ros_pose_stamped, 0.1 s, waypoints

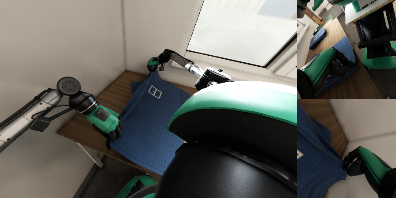R 570 -667 890, 21 -43 -88, 91 42 1, 2, tips 17 42 122, 22 59 125, 4 59 125, -13 53 122, -27 55 109. L 322 -120 890, 0 1 -100, 90 43 0, 1, tips 17 -44 122, 20 -61 126, 4 -59 125, -13 -54 122, -27 -55 109. Base. Head -48 38. Camera 123 -65 1276, 43 -58 -69, -73 -67 11
right_pose: {position: {x: 0.5701, y: -0.6674, z: 0.8897}, orientation: {x: 0.523, y: 0.816, z: -0.126, w: 0.211}}
right_gripper: {position: 0.0022}
right_thumb: {thumb_x: 0.0168, thumb_y: 0.0416, thumb_z: 0.1225}
right_index: {index_x: 0.0215, index_y: 0.0591, index_z: 0.1253}
right_middle: {middle_x: 0.0041, middle_y: 0.0586, middle_z: 0.1252}
right_ring: {ring_x: -0.0127, ring_y: 0.0533, ring_z: 0.1218}
right_little: {little_x: -0.0272, little_y: 0.0550, little_z: 0.1093}
left_pose: {position: {x: 0.3216, y: -0.1198, z: 0.8902}, orientation: {x: -0.535, y: -0.845, z: -0.005, w: 0.003}}
left_gripper: {position: 0.0010}
left_thumb: {thumb_x: 0.0166, thumb_y: -0.0441, thumb_z: 0.1221}
left_index: {index_x: 0.0197, index_y: -0.0609, index_z: 0.1260}
left_middle: {middle_x: 0.0040, middle_y: -0.0593, middle_z: 0.1253}
left_ring: {ring_x: -0.0126, ring_y: -0.0543, ring_z: 0.1219}
left_little: {little_x: -0.0270, little_y: -0.0553, little_z: 0.1090}
base: {forward: 0.0000, left: 0.0000, turn_left: 0.000}
head: {pan: -0.836, tilt: 0.663}

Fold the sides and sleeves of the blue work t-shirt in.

right_pose: {position: {x: 0.5775, y: -0.6607, z: 0.9297}, orientation: {x: 0.521, y: 0.814, z: -0.134, w: 0.217}}
right_gripper: {position: 0.0007}
right_thumb: {thumb_x: 0.0163, thumb_y: 0.0488, thumb_z: 0.1200}
right_index: {index_x: 0.0209, index_y: 0.0508, index_z: 0.1225}
right_middle: {middle_x: 0.0042, middle_y: 0.0551, middle_z: 0.1234}
right_ring: {ring_x: -0.0127, ring_y: 0.0537, ring_z: 0.1218}
right_little: {little_x: -0.0271, little_y: 0.0559, little_z: 0.1094}
left_pose: {position: {x: 0.3290, y: -0.1130, z: 0.9302}, orientation: {x: -0.535, y: -0.845, z: -0.005, w: 0.001}}
left_gripper: {position: 0.0007}
left_thumb: {thumb_x: 0.0190, thumb_y: -0.0664, thumb_z: 0.1108}
left_index: {index_x: 0.0198, index_y: -0.0414, index_z: 0.1185}
left_middle: {middle_x: 0.0045, middle_y: -0.0510, middle_z: 0.1221}
left_ring: {ring_x: -0.0124, ring_y: -0.0529, ring_z: 0.1213}
left_little: {little_x: -0.0270, little_y: -0.0552, little_z: 0.1090}
base: {forward: 0.0000, left: 0.0001, turn_left: 0.001}
head: {pan: -0.835, tilt: 0.663}
